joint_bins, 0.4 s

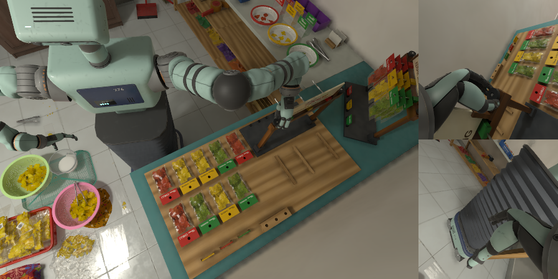R joints -21 96 -44 122 -79 41 40, 62 -378 742, 1 0 -100, -50 87 -1, 81, tips 13 -10 103, 18 89 104, 3 90 105. L joints 126 47 105 110 -53 -113 -94, 255 581 1082, 0 0 -100, -100 4 0, 22, tips 14 -23 104, 18 -58 105, 3 -56 105. Torso joints 249. Base. Camera 580 240 1749, -39 10 -91, 16 99 4

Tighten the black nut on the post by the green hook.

128 128 128 128 128 128 128 255 128 128 128 128 128 128 128 128 128 125 151 145 72 102 73 84 21 128 135 130 128 123 130 128 128 128 128 128 128 128
